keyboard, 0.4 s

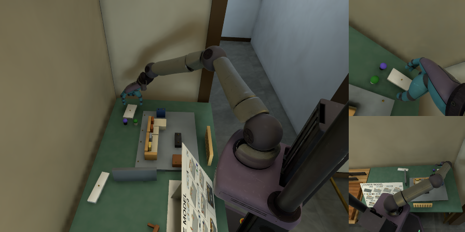R -199 795 956, 0 100 -1, -100 0 8, 76, tips 15 1 124, 24 92 125, 6 92 126, -10 41 66, -21 39 59. Base. Camera 889, 3 68 73, 100 -4 0

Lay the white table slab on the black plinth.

> a16 f34 w14 e1 x1
